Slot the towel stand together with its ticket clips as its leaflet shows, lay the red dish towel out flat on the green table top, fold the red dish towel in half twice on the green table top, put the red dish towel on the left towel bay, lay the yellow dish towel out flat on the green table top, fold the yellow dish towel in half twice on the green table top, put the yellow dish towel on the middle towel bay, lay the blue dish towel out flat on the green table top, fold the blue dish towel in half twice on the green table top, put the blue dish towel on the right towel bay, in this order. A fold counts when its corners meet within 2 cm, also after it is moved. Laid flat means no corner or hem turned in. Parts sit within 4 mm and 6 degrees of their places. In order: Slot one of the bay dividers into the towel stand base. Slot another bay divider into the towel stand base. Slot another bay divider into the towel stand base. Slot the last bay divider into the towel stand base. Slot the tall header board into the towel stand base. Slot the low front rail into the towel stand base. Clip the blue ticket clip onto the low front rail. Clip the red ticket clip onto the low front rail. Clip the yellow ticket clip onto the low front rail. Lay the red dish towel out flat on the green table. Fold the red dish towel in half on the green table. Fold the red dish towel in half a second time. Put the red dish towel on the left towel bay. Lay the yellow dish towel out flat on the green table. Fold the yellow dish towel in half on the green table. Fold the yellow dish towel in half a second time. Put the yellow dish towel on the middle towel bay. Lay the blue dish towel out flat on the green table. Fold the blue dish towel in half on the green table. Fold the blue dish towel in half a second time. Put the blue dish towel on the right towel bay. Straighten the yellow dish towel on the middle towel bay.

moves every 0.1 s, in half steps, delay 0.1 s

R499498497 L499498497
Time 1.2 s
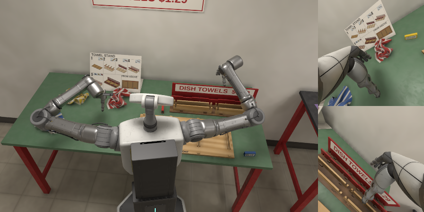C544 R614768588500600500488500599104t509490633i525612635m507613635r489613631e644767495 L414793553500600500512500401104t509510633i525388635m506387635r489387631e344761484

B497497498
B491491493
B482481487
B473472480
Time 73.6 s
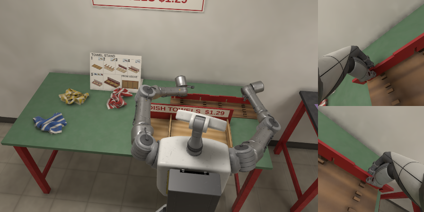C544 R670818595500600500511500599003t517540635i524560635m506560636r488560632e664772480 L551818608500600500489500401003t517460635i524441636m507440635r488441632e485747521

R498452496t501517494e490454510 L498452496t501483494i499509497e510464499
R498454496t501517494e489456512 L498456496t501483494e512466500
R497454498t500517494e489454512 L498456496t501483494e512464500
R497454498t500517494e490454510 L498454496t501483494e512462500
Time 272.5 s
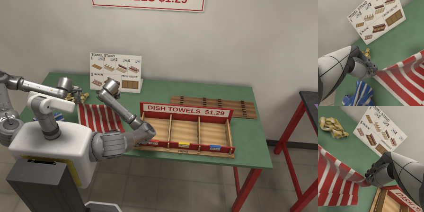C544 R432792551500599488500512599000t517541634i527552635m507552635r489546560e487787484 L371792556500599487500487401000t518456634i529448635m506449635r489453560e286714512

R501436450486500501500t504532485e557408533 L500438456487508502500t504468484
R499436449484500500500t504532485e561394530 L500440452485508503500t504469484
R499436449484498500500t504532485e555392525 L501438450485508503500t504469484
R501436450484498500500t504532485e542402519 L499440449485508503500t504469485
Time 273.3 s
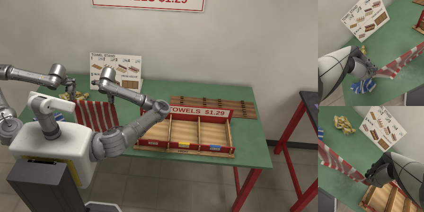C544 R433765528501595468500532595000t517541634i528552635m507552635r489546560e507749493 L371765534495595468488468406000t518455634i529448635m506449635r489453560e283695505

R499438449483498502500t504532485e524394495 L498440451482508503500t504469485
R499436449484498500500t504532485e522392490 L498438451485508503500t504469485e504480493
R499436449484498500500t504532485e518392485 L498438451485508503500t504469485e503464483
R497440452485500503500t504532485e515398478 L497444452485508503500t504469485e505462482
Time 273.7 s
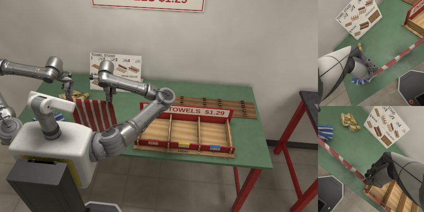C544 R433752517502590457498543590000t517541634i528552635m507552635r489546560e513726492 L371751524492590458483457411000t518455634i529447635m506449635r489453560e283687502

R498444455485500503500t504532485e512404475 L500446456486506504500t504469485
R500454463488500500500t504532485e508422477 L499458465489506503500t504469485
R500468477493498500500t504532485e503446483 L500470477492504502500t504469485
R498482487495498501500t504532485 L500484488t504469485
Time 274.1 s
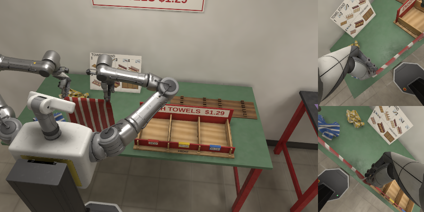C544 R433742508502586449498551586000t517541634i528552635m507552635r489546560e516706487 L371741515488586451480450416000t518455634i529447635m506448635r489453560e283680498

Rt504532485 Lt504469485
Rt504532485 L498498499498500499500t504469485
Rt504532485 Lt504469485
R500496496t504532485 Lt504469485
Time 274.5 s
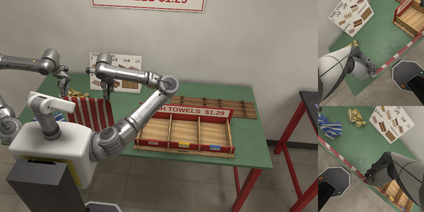C544 R433739506502585447497553585000t517542634i528552635m507552635r489546560e516703486 L371739513487585449479447418000t518455634i529447635m506448635r489453560e284679497

Rt504532485 Lt504469485
Rt504532485 Lt504469485
Rt504532485 Lt504469485
Rt504532485 Lt504469485
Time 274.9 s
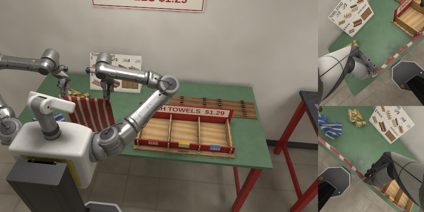C544 R433739506502585447497553585000t517542634i528552635m507552635r489546560e516703486 L370739513488585449479447418000t518454634i529447635m506448636r489453560e283679497

Rt504532485 Lt504469485
Rt504532485 Lt504469484
Rt504532485 Lt504469484
Rt504532485 Lt504469485
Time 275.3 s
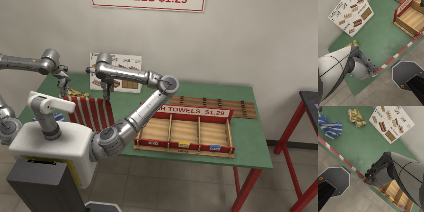C544 R433739506502585447497553585000t517542634i528552635m507552635r489546560e516703486 L371739513488585449479447418000t518454634i529447635m506448636r489453560e283679497

Rt504532485 Lt504469485
Rt504532485 Lt504469485
Rt504532485 Lt504469485
Rt504532485 Lt504469485
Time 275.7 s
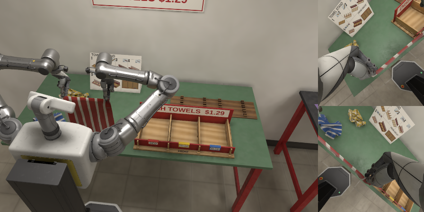C544 R433739506502585447497553585000t517542634i528552635m507552635r489546560e516703486 L371739513488585449479447418000t518454634i529447635m506448636r489453560e283679497

Rt504532485 Lt504469484
Rt504532485 Lt504469484
Rt504532485 Lt504469485
Rt504532485 Lt504469485
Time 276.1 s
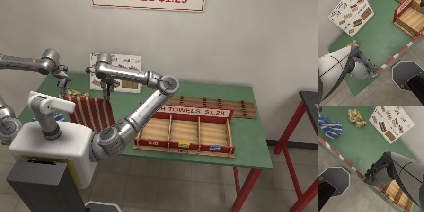C544 R433739506502585447497553585000t517542634i528552635m507552635r489546560e516703486 L371739513488585449479447418000t518454634i529447635m506448636r489453560e283679497

Rt504532485 Lt504469485
Rt504532485 Lt504469485
Rt504532485 Lt504469485
Rt504532485 Lt504469484
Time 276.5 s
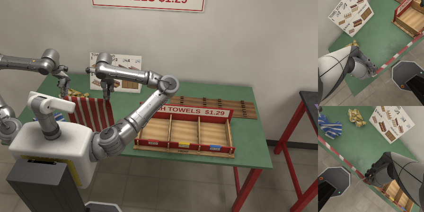C544 R433739506502585447497553585000t517542634i528552635m507552635r489546560e516703486 L371739513488585449479447418000t518454634i529447635m506448636r489453560e283679497

Rt504532485 Lt504469484
Rt504532485 Lt504469485
Rt504532485 Lt504469485
Rt504532485 Lt504469485
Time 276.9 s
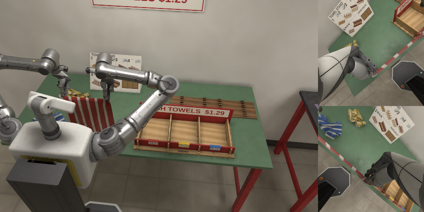C544 R433739506502585447497553585000t517542634i528552635m507552635r489546560e516703486 L370739513488585449479447418000t518454634i529447635m506448636r489453560e283679497

Rt504532485 Lt504469485
Rt504532485 Lt504469485
Rt504532485 Lt504469484
Rt504532485 Lt504469484
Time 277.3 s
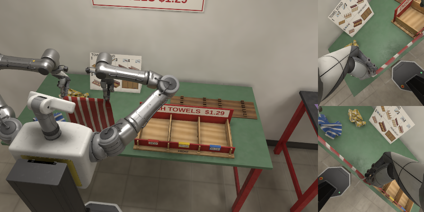C544 R433739506502585447497553585000t517542634i528552635m507552635r489546560e516703486 L371739513488585449479447418000t518454634i529447635m506448636r489453560e283679497

Rt504532485 Lt504469485
Rt504532485 Lt504469485
Rt504532485 Lt504469485
Rt504532485 Lt504469485
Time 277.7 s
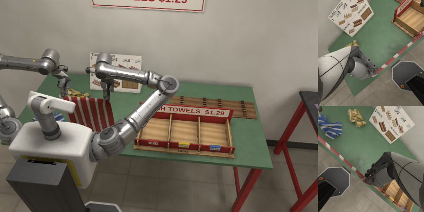C544 R433739506502585447497553585000t517542634i528552635m507552635r489546560e516703486 L371739513488585449479447418000t518454634i529447635m506448636r489453560e283679497

R499504497500502500500t504532485e501498498 L498504496t504469485
R495516493t504532485e503490495 L495516493499500502500t504469484
R493530489500504500500t504532485e503494495 L490530490499498502500t504469484
R490546490500506500500t504532485e501512503 L486544488499496502500t504469485
R490554497502506501500t504532485 L488554498502496501500t504469485
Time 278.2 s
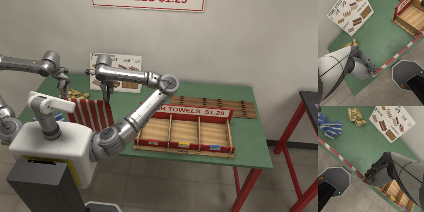C544 R432742505501585447499553585000t517542634i528552635m507552635r489546560e516701485 L370742512487584448480446418000t518454634i529447635m506448636r489453560e283680498

R496554516506506501500t504532485 L493554517505496499500t504469485
R500552532509504501500t504532485 L498552531511496497500t504469485
R504550541512504500500t504532485 L502548540513496498500t504469484
R505546544514504499500t504532485 L502546545514498496500t504469484
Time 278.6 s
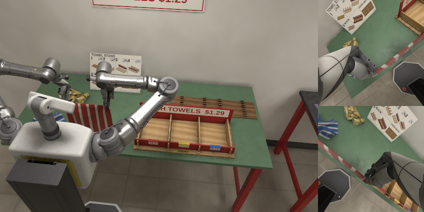C544 R430754508499586449502551586000t517542634i528552635m507552635r489546560e516708487 L368754515489586451483450415000t518455634i529447635m506448636r489453560e281686500

R506546545517504498500t504532485 L504546546515498497500t504469484
R506548545517504498500t504532485 L504546546515496497500t504469484
R506548545516504500500t504532485 L504548546515496497500t504469484
R506548545516504500500t504532485 L503548548515496497500t504469484e504534516
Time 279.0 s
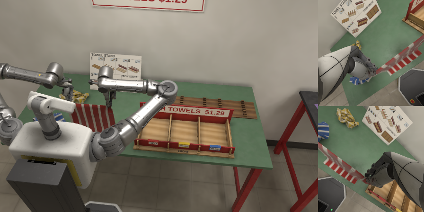C544 R431764519499591459505541591000t517542634i528552635m507552635r489546560e516715489 L369764526492591459484458411000t518455634i529447635m506448635r489453560e281693503

R505548547516502500500t504532485 L503548548515496497500t504469484e506534517
R505548547516502500500t504532485 L505546547516498496500t504469484e504538516
R505548547514504499500t504532485 L505546547516498496500t504469484
R506548545515504497500t504532485 L503548548515496497500t504469484
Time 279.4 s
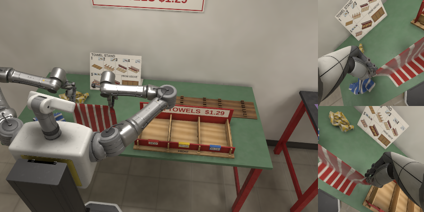C544 R432775530498595468506532595000t517541634i528552635m507552635r489546560e516723490 L369775537494595468485468406000t518455634i529447635m506449635r489453560e282701507

R505546547517504498500t504532485e494558503 L503548548515496497500t504469485
R505548547516504500500t504532485e495556501 L504548546515496497500t504469485
R507548548516504500500t504532485 L504548546515496497500t504469485
R506548545517502498500t504532485 L504546549516496496500t504469484
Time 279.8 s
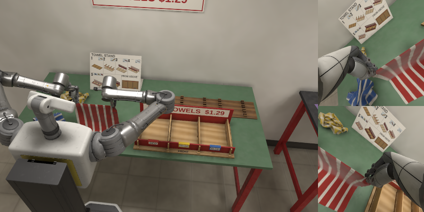C544 R433785541498598478509522597000t517541634i528552635m507552635r489546560e514733491 L370785547496597478488478403000t518455634i529448635m506449635r489453560e284709510

R508546546515502497500t504532485 L504546549515498497500t504469484
R507546548514502499500t504532485 L504546549515500497500t504469484
R508546551514502499500t504532485 L505544551515500497500t504469484e518540513
R508546551514500499500t504532485 L507544552513500498500t504469485
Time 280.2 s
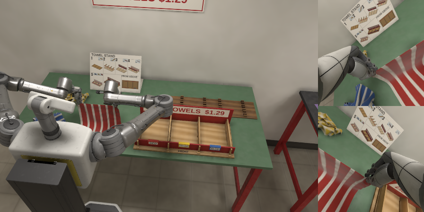C544 R434795552499599488511512599000t517541634i528552635m507552635r489546560e512741492 L371795558498599488489488401000t518455634i529448635m506449635r489453560e286719512

R508544551514500499500t504532485 L506544550513500498500t504469485
R509544549513500498500t504532485 L506544550515500497500t504469484
R509544549513500498500t504532485 L505544551515498497500t504469484
R508544551514500499500t504532485e481530505 L505544551513500498500t504469484
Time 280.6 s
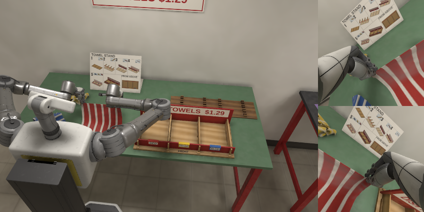C544 R435805563500600496511504599000t517541634i527552635m507552635r489546560e509748492 L372805570499600497488496401000t518455634i529448635m506449635r489453560e289727515

R508546551514500499500t504532485 L507542552513500498500t504469484
R509544549514500499500t504532485 L508542551513500498500t504469484
R509544549513500501500t504532485 L506544550514500499500t504469484e528546507
R508544551514500499500t504532485 L505544551515500497500t504468484e528546504
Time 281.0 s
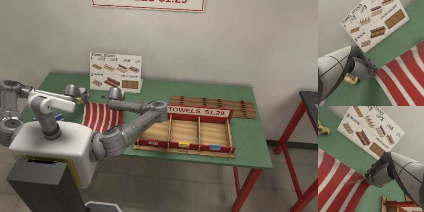C544 R436815575501600505511495599000t517541634i527552635m507552635r489546560e505755493 L374815581500600504489504401000t518455634i529448635m506449635r489453560e294737517

R508544551513500498500t504532485 L505544551514500496500t504468484e529546505
R509542549513500498500t504532485 L506542550513500498500t504468484
R509538544512500500500t504532485 L505536547513500498500t504468484
R508528542510500499500t504532485 L505524544510500499500t504468484
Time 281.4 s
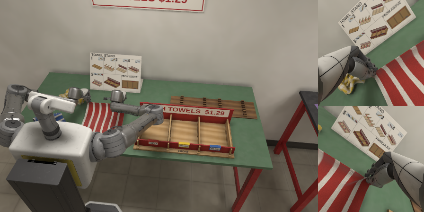C544 R438824586502599513511487598000t517541634i527552635m507552635r489546560e499762494 L375825593501599513489513402000t518455634i529448635m506449635r489453560e300746518

R507518536510500499500t504532485e468514512 L504516537507500500500t504468484
R506510533t504532485 L503510534507500500500t504468484
R507506532504500500500t504532485 L504506532t504468484
R507504527504500500500t504532485 L503504527505500499500t504468484
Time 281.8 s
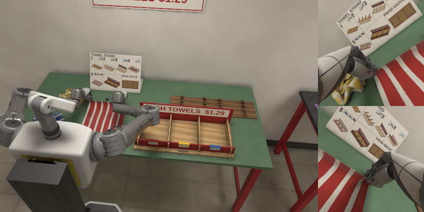C544 R439829595502598518511481598000t517541634i527552635m507552635r489546560e493765496 L376829602501598518488518402000t518455634i529448635m506449635r489453560e305751518

R504502521t504532485 L501502522t504468484
R503500511t504532485 L502500513t504468484
R502498504t504532485 L500498504t504468484
Rt504532485 Lt504468484
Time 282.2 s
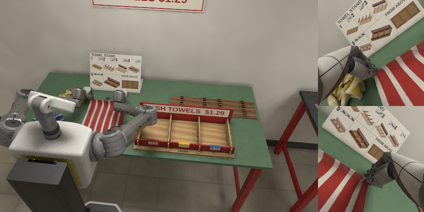C544 R439830600502598520511480597000t517541634i527552635m507552635r489546560e490765497 L377831607502598520488520403000t518455634i529448635m506449635r489453560e308753519

Rt504532485 Lt504468484
Rt504532485 Lt504468484
Rt504532485 L498498499t504468484
R503502499t504532485 L499500502t504468484
R503506502t504532485 L501504503500498500500t504468484
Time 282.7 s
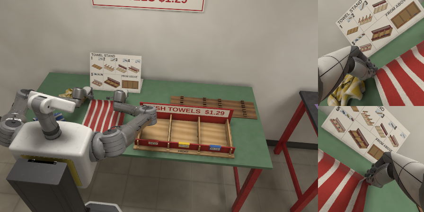C544 R439830600502598520511480597000t517541634i527552635m507552635r489546560e490766497 L376831607502598520489520403000t518455634i529448635m506449635r489453560e308753519

R502508504498500499500t504532485 L500508504497498501500t504468484
R501510505t504532485 L500510504t504468484
R500512504497500501500t504532485 L500510507497500501500t504468484
R501512503496500500500t504532485 L500512504496500500500t504468484
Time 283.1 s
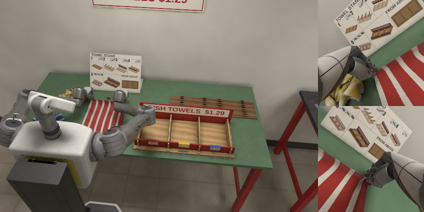C544 R439833602502598519511481598000t517541634i527552635m507552635r489546560e488766497 L376833609502598519489519402000t518455634i529448635m506449635r489453560e310754519

R502510501493500500500t504532485 L499510502493500500500t504468484
R501510498492500502500t504532485 L499510497493500500500t504468484
R500510496490500501500t504532485 L500510496490500501500t504469484e520492505
R501510494490500501500t504532485 L500510493490500501500t504469484e521492507
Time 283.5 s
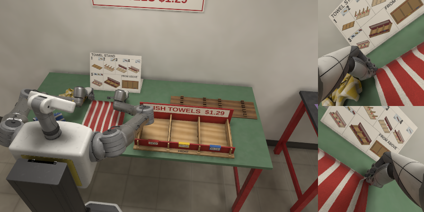C544 R439836602501599514511486598000t517541634i527552635m507552635r489546560e486766498 L376836609502599513490513401000t518455634i529448635m506450635r489453560e313755520

R501510494492500502500t504532485 L499506497492500502500t504469484e521492507
R500506496495500501500t504532485 L499506497495500501500t504469484
Rt504532485 L499500497497500501500t504469484
R501496498498500499500t504532485 Lt504469485
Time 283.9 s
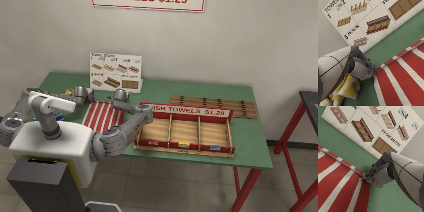C544 R439838601500600508511492599000t517541634i527552635m507552635r489546560e484766499 L377838608501600508489508401000t518455634i529448635m506450635r489453560e315753521

Rt504532485 Lt504469485
Rt504532485 Lt504469485
R500500496t504532485i493484493 Lt504469485m498514491
Rt501519492i497495498m499496496r500499502 Lt501482492i495506498m500503497r500501502
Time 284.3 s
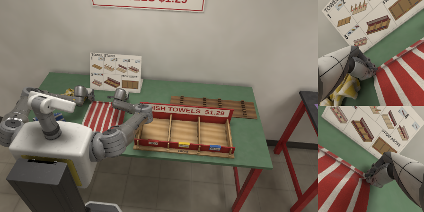C544 R439838601501600507511493599000t517541634i527552635m507552635r489546560e484765500 L377838608501600507489508401000t518455634i529448635m506450635r489453560e315752521

R501498498t497491500i501517503m500521502r500497506 L499498497497500501500t497512500i498482503m501477502r500503506
R502498501498500499500t495468500i501538501m500542501r500498508 L498498499t494532501i498461501m500456502r500502507
R500498500497500501500t494461501i499541500m500537501r500500508 L500498500497500501500t493543500i497461498m500460501r500501506
R498498499497500501500t495470500i499526499m499522499r500500506 L503498499t495532499i499476498m499477498r500501506
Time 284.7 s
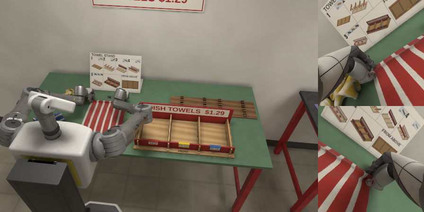C544 R440838602501600506511493599037t514525635i528577638m507580637r489544566e483765500 L376838609501600506490506401035t515472635i527423638m507420638r489456566e316752521

R498496499496500500500t498488499i498512498m500510499 L503496499497500501500t498514498i499488498m500491498
R498494499496500500500m500505499r500499502 L501494498496500500500
R500492500496500500500i499502499 L500492500496500500500i499497500m500497500
R500488500496500500500 L500490500496500502500
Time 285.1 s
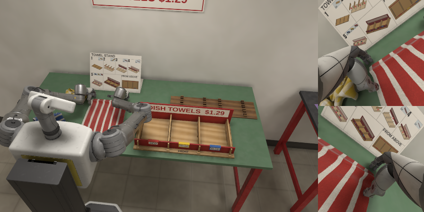C544 R439838602501600503511496599075t511505634i526596636m507596635r489544571e482764501 L377837609501600503490503401074t511494633i526404635m507404635r489457571e317751522

R500484500497500501500 L502486501496500502500
R500480496497500501500t500501500e498480508 L499478497497500501500t500500501
R501474489497500501500e505478507 L496472491497500501500
R502466485 L494466483
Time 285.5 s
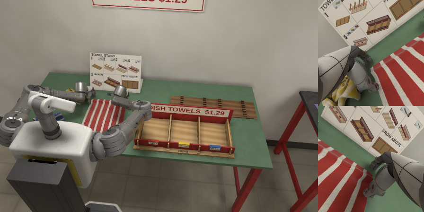C544 R439835602500600501511499599075t511505634i526596636m507596635r489543571e482761502 L376834609500600501490501401074t511495634i525404636m507404635r489457571e318748523

R501462478 L494462478
R502460473 L493460475
R502460471 L493462473
R499468462 L491468463e471474495
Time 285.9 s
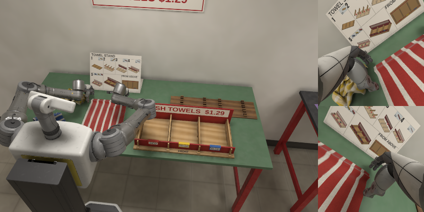C544 R440827598500600501511499599075t511506634i526596636m507596635r489543571e489757501 L375827605499600500490500401074t511494634i525404636m507404635r489457571e312743522

R497476450 L491474451e467476493
R495482440 L490480441e464482491
R496482435 L489484434e464486491
R495486433 L488486433
